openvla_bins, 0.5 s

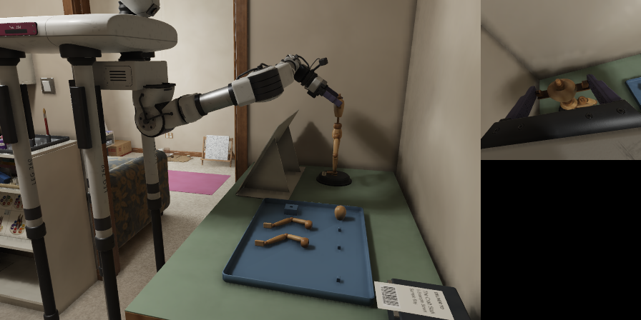R 368 -223 1309, 80 60 -3, -28 33 -90, 97. Base. Camera 477, -1 -96 -28

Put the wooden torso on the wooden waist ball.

128 133 129 128 128 128 201 128 128 128
